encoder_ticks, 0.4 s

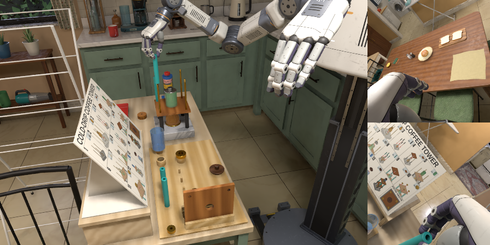R joints -11 54 54 98 64 -91 -18, 381 -638 414, 2 -1 -100, 100 -9 2, 9, tips 15 34 124, 24 57 125, 6 58 125, -10 43 56, -22 42 51. L joints 99 29 -74 108 67 -98 74, 539 57 562, 0 0 -100, -100 0 0, 96, tips 15 12 123, 21 -106 124, 4 -106 125, -13 -107 122, -28 -104 102. Torso joints 869. Base. Camera 999 305 773, -53 -67 -52, -76 64 -5
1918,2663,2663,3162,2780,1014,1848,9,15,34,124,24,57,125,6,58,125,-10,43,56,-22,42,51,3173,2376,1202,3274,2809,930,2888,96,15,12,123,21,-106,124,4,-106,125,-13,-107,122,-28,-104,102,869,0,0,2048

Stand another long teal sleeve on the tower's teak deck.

1910,2634,2652,3209,2689,1032,1975,0,16,53,117,22,46,120,5,48,120,-11,43,55,-21,41,52,3173,2376,1202,3274,2809,930,2888,96,15,12,123,21,-106,124,4,-106,125,-13,-107,122,-28,-104,102,869,0,0,2048
